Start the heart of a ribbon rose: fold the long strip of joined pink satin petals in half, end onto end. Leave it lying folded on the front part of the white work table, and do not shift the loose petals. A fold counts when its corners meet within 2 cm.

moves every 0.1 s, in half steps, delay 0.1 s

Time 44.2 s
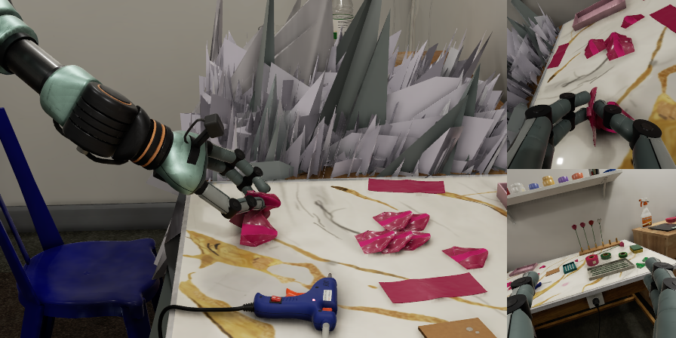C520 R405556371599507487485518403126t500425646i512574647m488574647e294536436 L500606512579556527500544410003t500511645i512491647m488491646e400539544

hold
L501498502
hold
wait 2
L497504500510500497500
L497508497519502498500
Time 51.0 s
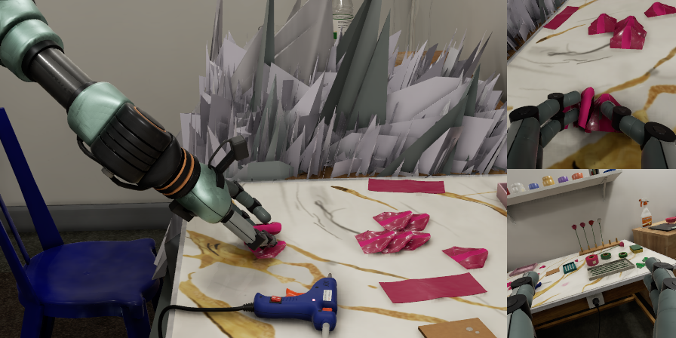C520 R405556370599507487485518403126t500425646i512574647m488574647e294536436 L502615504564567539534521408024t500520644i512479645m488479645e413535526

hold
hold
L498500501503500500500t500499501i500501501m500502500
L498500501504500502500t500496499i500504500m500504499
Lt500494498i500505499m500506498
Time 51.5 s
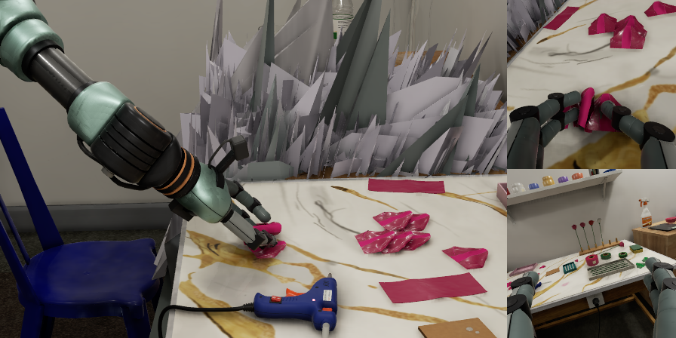C520 R405556370599507487485518403126t500425646i512574647m488574647e294536436 L502614504563566540533523409024t500520644i512479646m488479646e414535526

Lt500494498i500506498m500506498
Lt500498500i500503500m500502500
Lt500502502i500499501m500499501
Li500499501m500499501
Lt500500501m500500501
Li500501500m500501500
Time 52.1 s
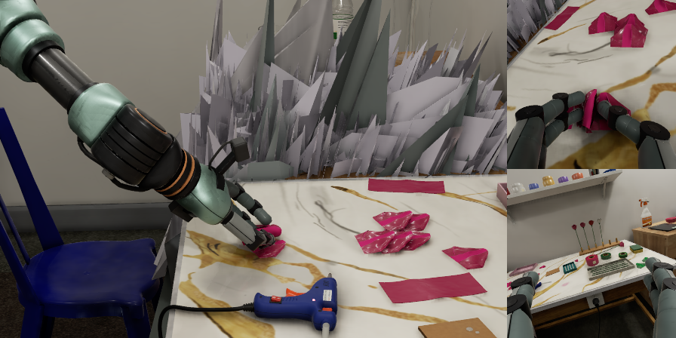C520 R405556370599507487485518403126t500425646i512574647m488574647e294536436 L502615504563566541533524409015t500516644i512484646m488484645e414534525

Lm500502500
Lt500499500i500502500
Lm500502500
Lt500499500
Lt500499500i500501500m500502500
Lt500499500
Lt500499500i500501500
Lt500499500i500501500m500502500
Lt500499500m500503500
L500496500t500498499i500502499m500504499
Lt500497499i500503499m500504499
L500496503i500502500
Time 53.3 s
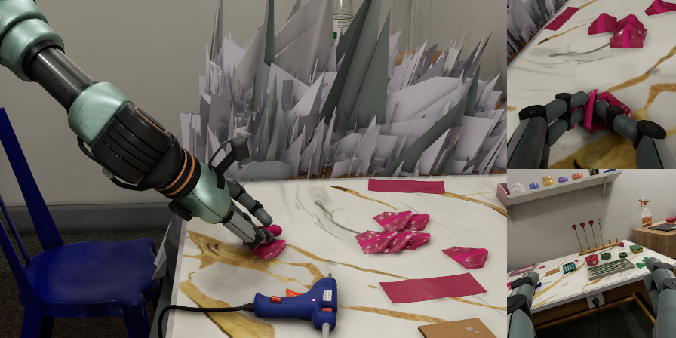C520 R405556370599507487485518403126t500425646i512574647m488574647e294536436 L502614503563566541533524409008t500512644i512487645m488488646e414534525

Lt500500501m500501500
hold
L498496501t500499500
Li500501500m500501500
hold
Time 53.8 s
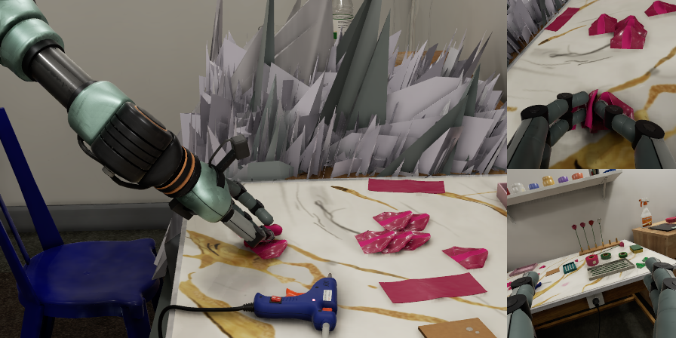C520 R405556370599507487485518403126t500425646i512574647m488574647e294536436 L502614504563566541533524409005t500511644i512489645m488489646e414535526

hold
L498494501503502500500
L498488501505504503500i500501500m500501500
L500484503509510505500
L501482504513514507500
L499482506515516509500
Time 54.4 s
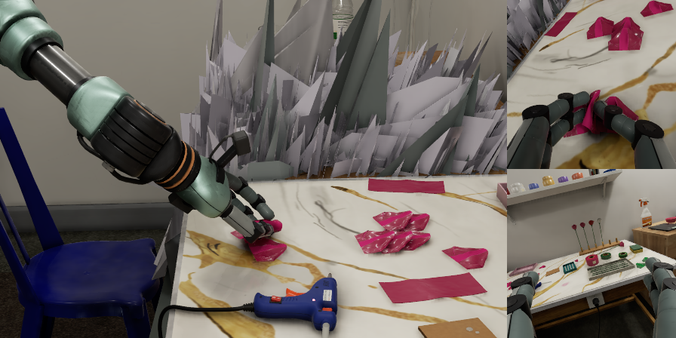C520 R405556370599507487485518403126t500425646i512574647m488574647e294536436 L502612504563566541528530409004t500511644i512490645m488490646e413535526

L501480504513516507500
L502480506515518506500
L501480507516518507500
L501480507516518507500
L502480506516518507500
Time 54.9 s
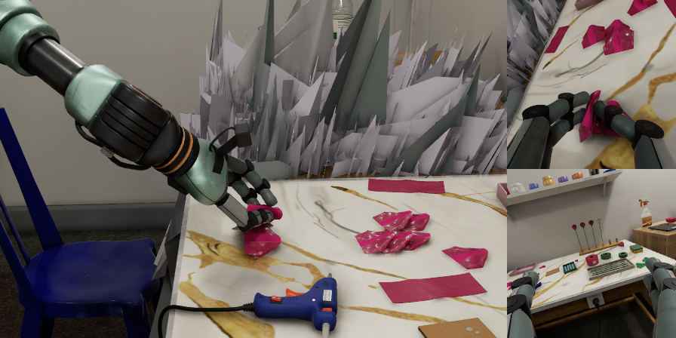C520 R405556370599507487485518403126t500425646i512574647m488574647e294536436 L502607505565565540511544411003t500511644i512490645m488490646e410536530

L502482506516518507500
L502482506516518507500
L502484506515518506500
L502484506515518506500
L501486504518518506500
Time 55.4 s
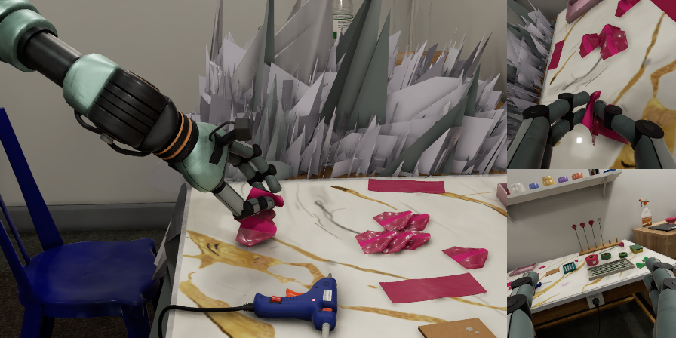C520 R405556370599507487485518403126t500425646i512574647m488574647e294536436 L503602506567563538493557418003t500511644i512490645m488490646e409537533

L501490504518518506500
L503492503515518506500
L504492505515518506500
L502494506518518506500
L501496504518516506500
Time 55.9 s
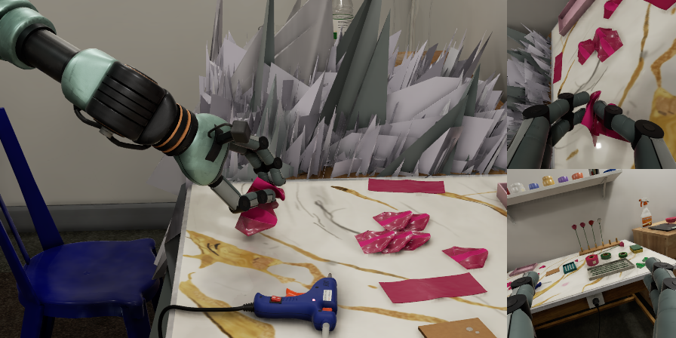C520 R405556370599507487485518403126t500425646i512574647m488574647e294536436 L504600507570561536476568431003t500511644i512490645m488490646e408537535

L503496503517514505500
L501498502514514504500
L501498502508510504500
hold
hold
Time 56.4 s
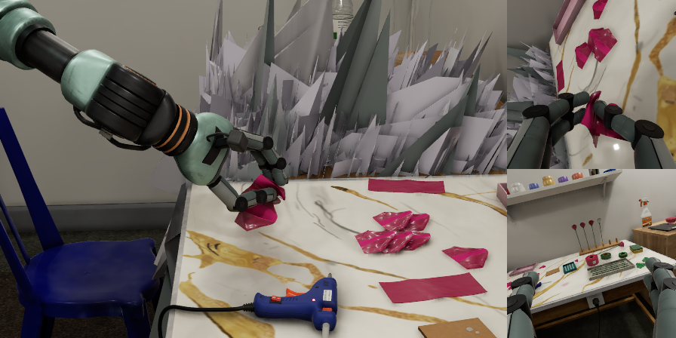C520 R405556370599507487485518403126t500425646i512574647m488574647e294536436 L505600507572560535466575443003t500511644i512490645m488490646e407537536

hold
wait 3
L498498501507504502500
L500496503515510503500
L500496503517514505500
L500498503518514506500
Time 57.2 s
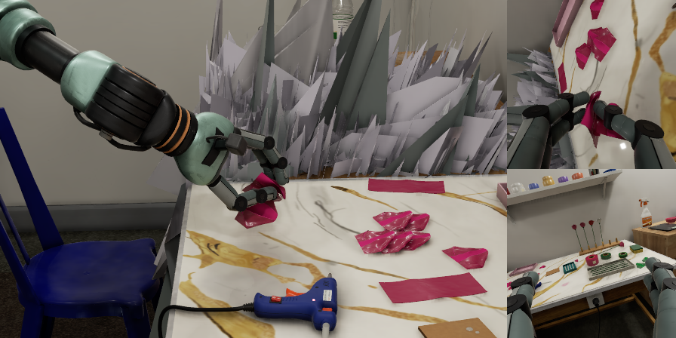C520 R405556370599507487485518403126t500425646i512574647m488574647e294536436 L505600507573559536462578450003t500511644i512490645m488490646e407537536

L501496504525514508500
L500496503532514510500
L500500500534516511500
L500504500534516511500
L499506498533514512500
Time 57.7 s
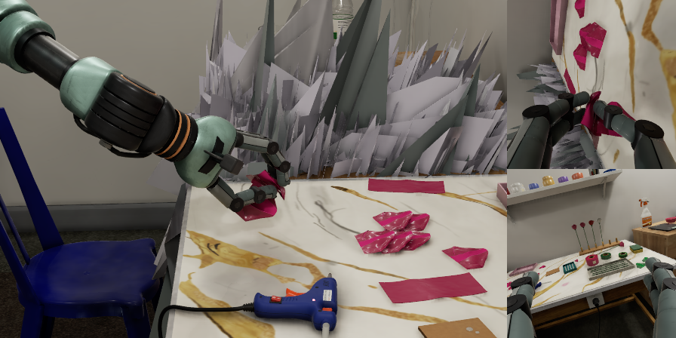C520 R405556370599507487485518403126t500425646i512574647m488574647e294536436 L505600507573555541450584477003t500511644i512490645m488490646e408537534

L498508494532514510500
L494514489523510509500
L493518485513508507500
L495520481499506506500
L495520478487506503500
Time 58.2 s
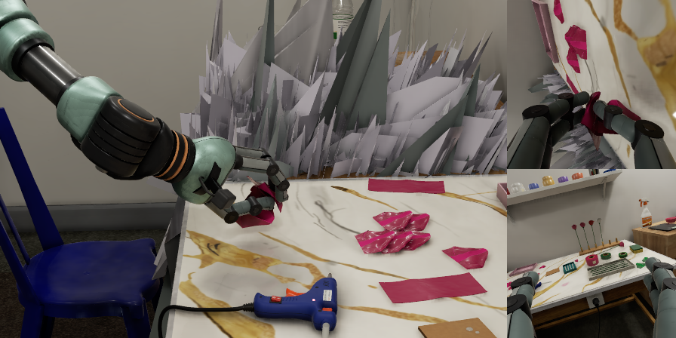C520 R405556370599507487485518403126t500425646i512574647m488574647e294536436 L505603505573552545442582500003t500511644i512490645m488490646e410536527

L494520477477504503500
L494520479471504503500
L496516483473504501500
L496514485474502500500
L498510488477502501500
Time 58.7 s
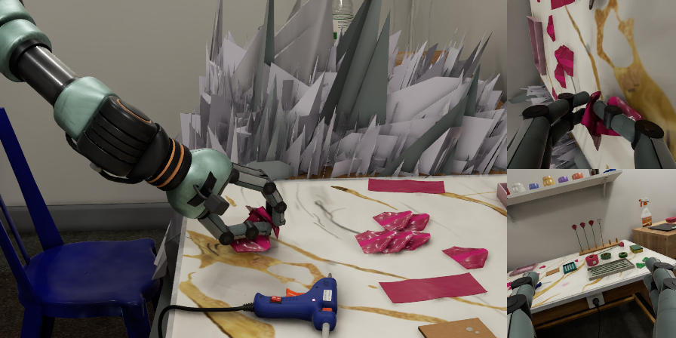C520 R405556370599507487485518403126t500425646i512574647m488574647e294536436 L504609498573561530440579485003t500511644i512490645m488490646e409536528

L499508493480502501500
L499504496487500500500
L499502498493500501500
hold
hold
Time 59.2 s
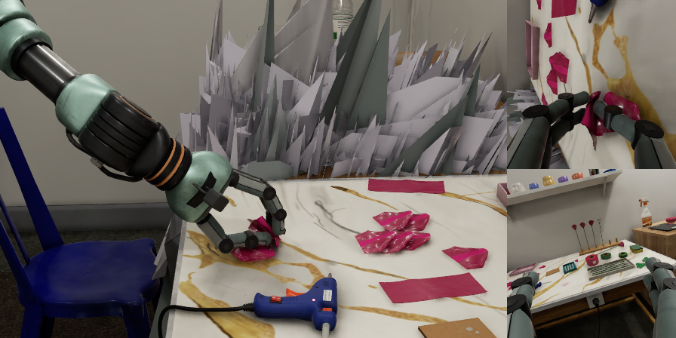C520 R405556370599507487485518403126t500425646i512574647m488574647e294536436 L504611496573565521439576476003t500511644i512490645m488490646e408537531

hold
L499488506502506493500
L498476510506514488500
L499470514509522485500
L500468516510526481500
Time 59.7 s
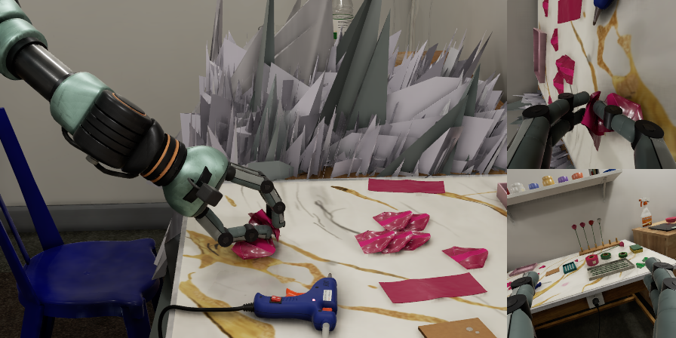C520 R405556370599507487485518403126t500425646i512574647m488574647e294536436 L504608497578561518442580482003t500511644i512490645m488490646e406538534

L500470518512528480500
L500476518512528480500
L501482517510528481500
L501488517510528481500
L501492517510526481500
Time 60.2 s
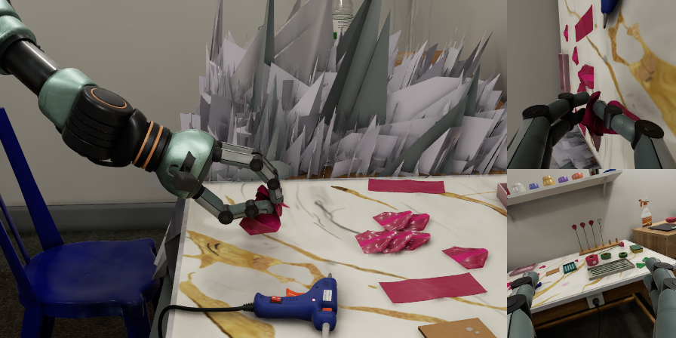C520 R405556370599507487485518403126t500425646i512574647m488574647e294536436 L504602501589545502455589504003t500511644i512490645m488490646e399539546

L500496516510526481500
L500498513509524482500
L500502513507520487500
L501500507504512492500
L498500504
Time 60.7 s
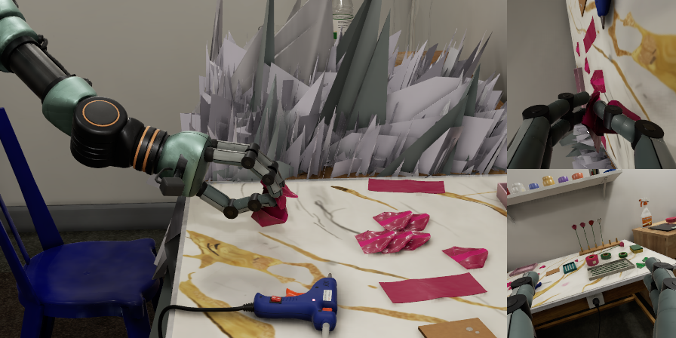C520 R405556370599507487485518403126t500425646i512574647m488574647e294536436 L505601504594532486471594519003t500511644i512490645m488490646e399538553

hold
hold
hold
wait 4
L497502500509504492500
L496506498517506486500
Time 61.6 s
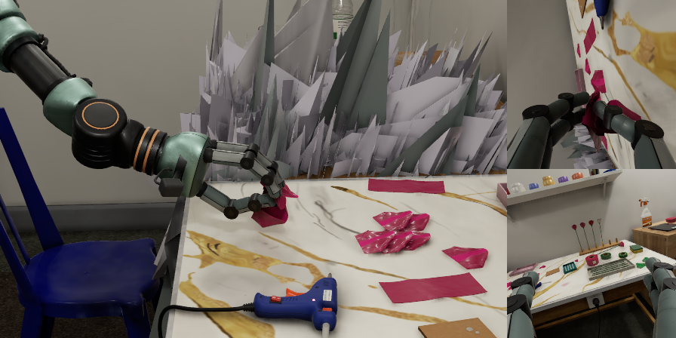C520 R405556370599507487485518403126t500425646i512574647m488574647e294536436 L505601504594531485472594520003t500511644i512490645m488490646e399538554

L493510495517508486500
L488508489513506487500
L485508484503502495500
L482506481497498503500
L482504481488494510500
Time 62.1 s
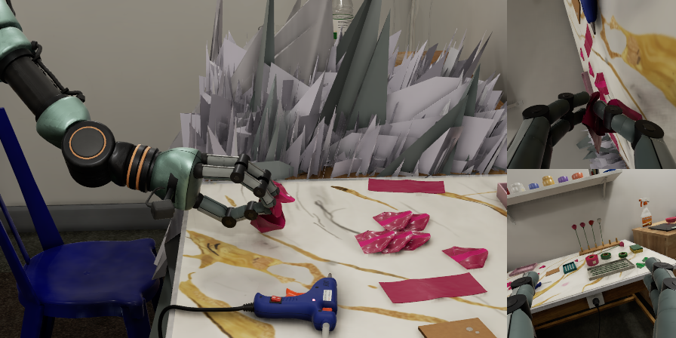C520 R405556370599507487485518403126t500425646i512574647m488574647e294536436 L502604502596524483482593531003t500511644i512490645m488490646e399538549

L483504483480492516500
L487502487480492516500
L492502494484492515500
L493504495486492514500
L495502497484494513500
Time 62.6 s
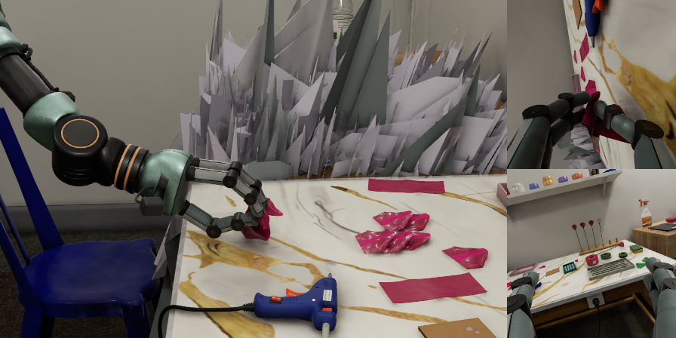C520 R405556370599507487485518403126t500425646i512574647m488574647e294536436 L499605497593533486469594517003t500511644i512490645m488490646e396539548

L496500498491496508500
hold
hold
hold
L502492506511506494500
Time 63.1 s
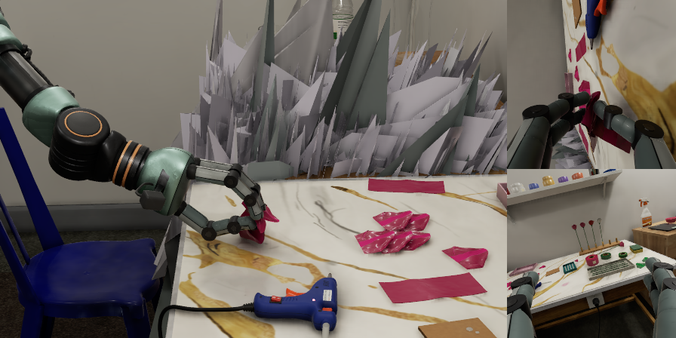C520 R405556370599507487485518403126t500425646i512574647m488574647e294536436 L498606497592538486463592509003t500511644i512490645m488490646e395539548

L506486511524510488500
L510488515532512489500
L513492516534514491500
L513498516533514493500
L510502515535516492500
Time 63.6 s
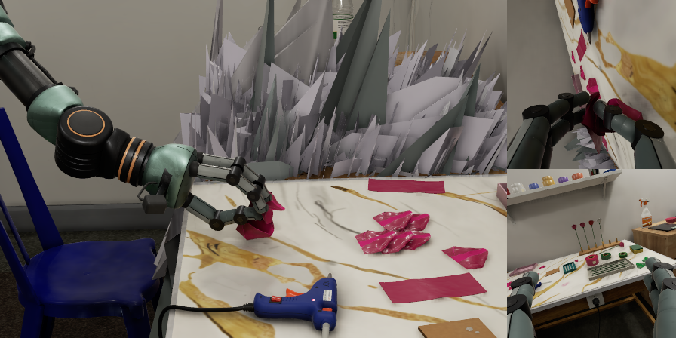C520 R405556370599507487485518403126t500425646i512574647m488574647e294536436 L500604499593534486472591531003t500511644i512490645m488490646e396538550

L507504512535518492500
L504506507533518493500
L500510503533518493500
L496512498531518493500
L492512494529518497500
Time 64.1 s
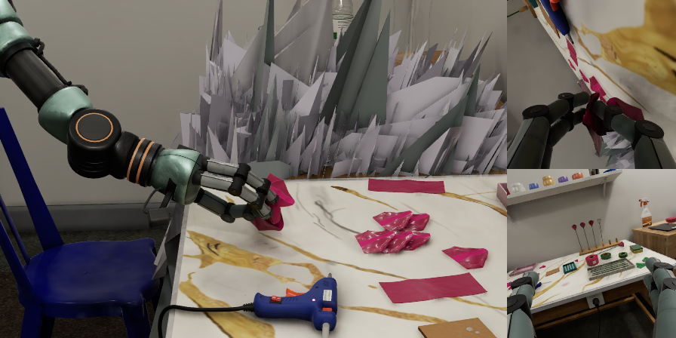C520 R405556370599507487485518403126t500425646i512574647m488574647e294536436 L502606501593533482485577562003t500511644i512490645m488490646e399538552

L488514489524514501500
L486514486515506506500
L485512484505496509500
L483508483493488513500
L485506484484482515500
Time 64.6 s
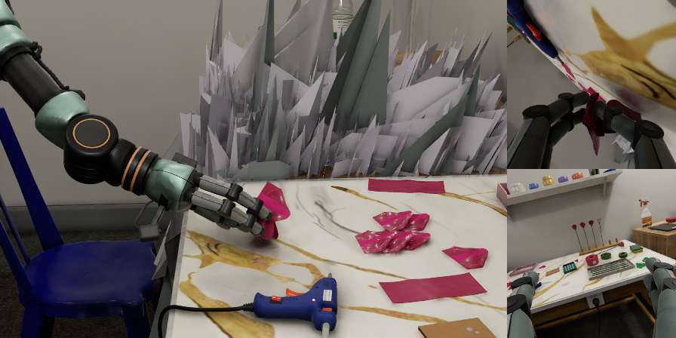C520 R405556370599507487485518403126t500425646i512574647m488574647e294536436 L499610498590538480490565576003t500511644i512490645m488490646e398538550

L487504487481480515500
L491502489480480514500
L496500495488486507500
L497498500
hold
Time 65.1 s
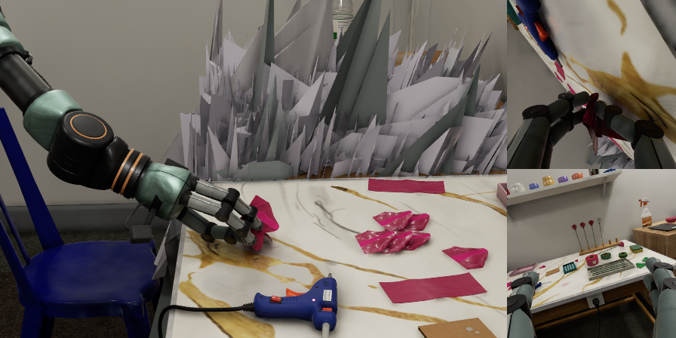C520 R405556370599507487485518403126t500425646i512574647m488574647e294536436 L497611495588547488470572563003t500511644i512490645m488490646e396539545

hold
L499498498489490506500
L496498495479480512500
L496496495473476511500
L496498498472476513500
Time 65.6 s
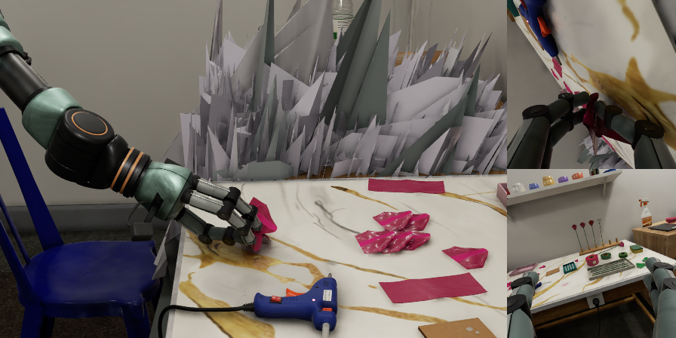C520 R405556371599507487485518403126t500425646i512574647m488574647e294536436 L496611494586550491463575555003t500511644i512490645m488490646e396539544

L496498498472478513500
L497498497470478511500
L497498497470478511500
L496500498469478512500
L497500500469480512500
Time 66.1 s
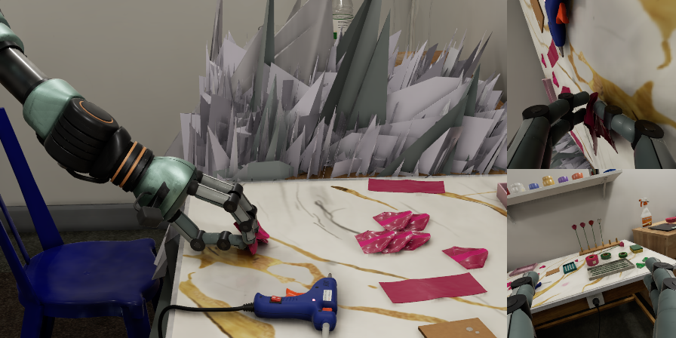C520 R405556370599507487485518403126t500425646i512574647m488574647e294536436 L495611493582557495445580523003t500511644i512490645m488490646e396539544

L497500500468480511500
L497500500468480511500
L497502500466482509500
L497502500466482509500
L497502500466482512500
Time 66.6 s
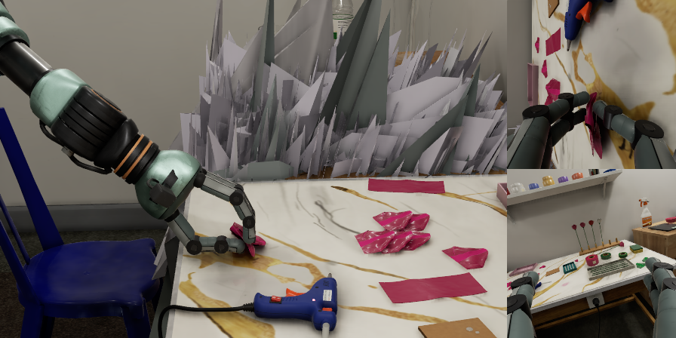C520 R405556370599507487485518403126t500425646i512574647m488574647e294536436 L495612493577564491436576489003t500511644i512490645m488490646e397539546

L498500501465486511500
L498500501466488509500
L498502501471488508500
L498500501476490509500
L498500501487494506500
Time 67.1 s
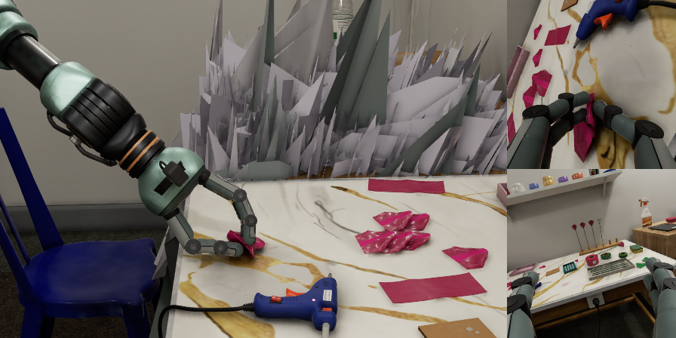C520 R405556370599507487485518403126t500425646i512574647m488574647e294536436 L495613492572567481433561458003t500511644i512490645m488490646e399538550

L498498501494498502500
hold
hold
L500498503
L503496503t500502501i500498501m500498501
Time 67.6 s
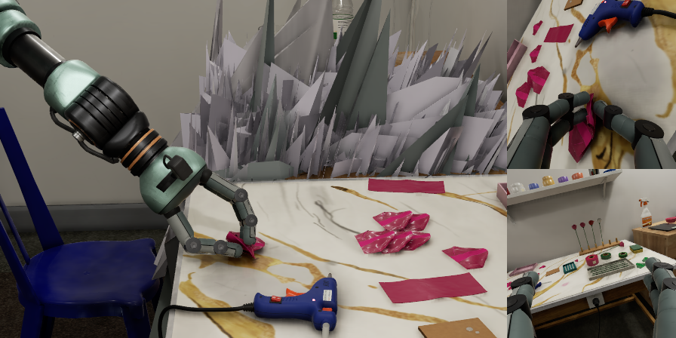C520 R405556370599507487485518403126t500425646i512574647m488574647e294536436 L494613492571567479432556453003t500511644i512490645m488490646e399538551

L504496505t500505501i500495501m500495501
L503494503t500507501i500494501m500494501
L503494503t500508501i500492501m500492501
Lt500504500i500496500m500496500
L500496503t500506500i500494500m500494500
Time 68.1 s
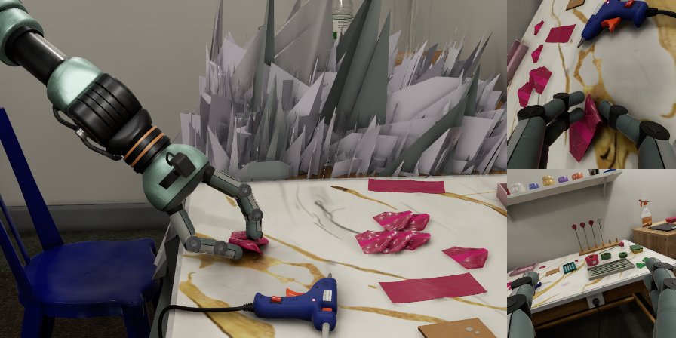C520 R405556370599507487485518403126t500425646i512574647m488574647e294536436 L495612493571567479432556453018t500518645i512483647m488483647e400538552

L497494503t500504500i500496500m500496500
L492494506t500506500i500494500m500494500
L486492509
L479490515t500505500i500495500m500495500
L472488520i500496500m500496500
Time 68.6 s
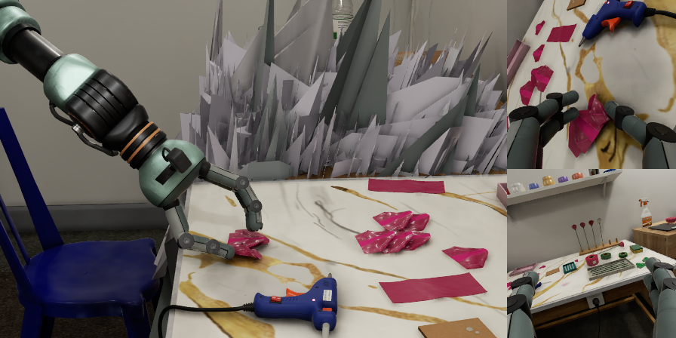C520 R405556370599507487485518403126t500425646i512574647m488574647e294536436 L494611494571567479432556453032t500525645i512476647m488476647e398538554

L466480525t500505500i500495500m500495500
L463472530m500496500
L463466533t500505500i500495500m500495500
L465462533
L470462530i500498500
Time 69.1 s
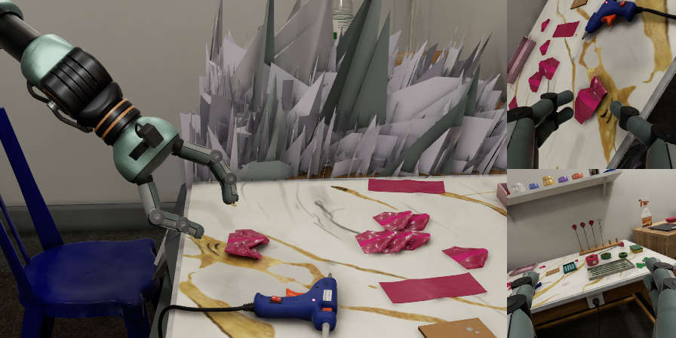C520 R405556370599507487486518403126t500425646i512574647m488574647e294536436 L484604501571567479432556453045t500532645i512469647m488469647e391536564

L475466526
L481474518
L486482511
L492490506
hold
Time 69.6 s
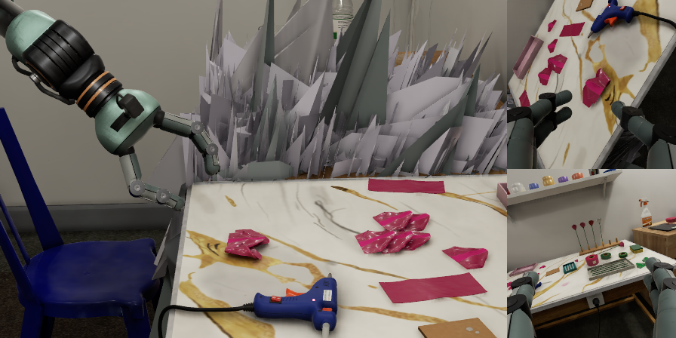C520 R405556370599507487485518403126t500425646i512574647m488574647e295536436 L479597506571567479432556453048t500533645i512468647m488468647e386532573

hold
L505500525
L511502548
L515502563
L516502567
